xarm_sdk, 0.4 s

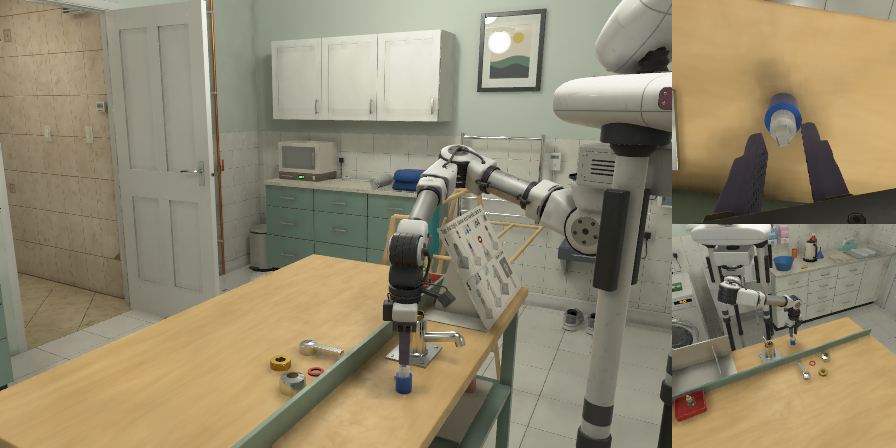R 424 358 903, -1 0 -100, -73 68 0, 28. Base. Camera -361 1059 1407, 81 -55 -21, -56 -83 0
arm.set_servo_cartesian([423.7, 358.0, 902.7, 179.8, -0.3, -132.8])
arm.set_gripper_position(216)
base.move(0.0, 0.0, 0.0)

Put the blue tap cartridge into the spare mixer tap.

arm.set_servo_cartesian([423.9, 357.9, 891.4, 179.9, -0.3, -132.8])
arm.set_gripper_position(0)
base.move(-0.1, 0.2, 0.0)
